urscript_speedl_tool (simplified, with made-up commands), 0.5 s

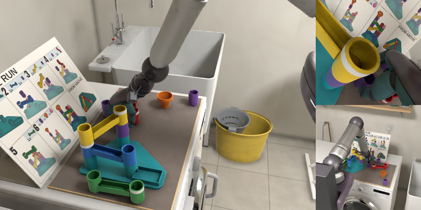R -125 598 766, 0 100 0, -94 0 35, 35, tips 15 20 124, 24 69 126, 6 71 125, -10 40 66, -21 39 59. Base. Camera 1505, -1 57 82, 100 2 0

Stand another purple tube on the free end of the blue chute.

speedl(in_tool([0.000, 0.000, 0.002, 0.00, 0.00, 0.00]), a=5)
rq_move(218)
set_thumb([0.001, 0.032, -0.007])
set_index([-0.004, -0.020, -0.005])
set_middle([0.000, -0.017, -0.005])
set_ring([0.000, 0.002, -0.004])
set_little([-0.001, 0.000, -0.004])
set_base([0.000, 0.000, 0.000])
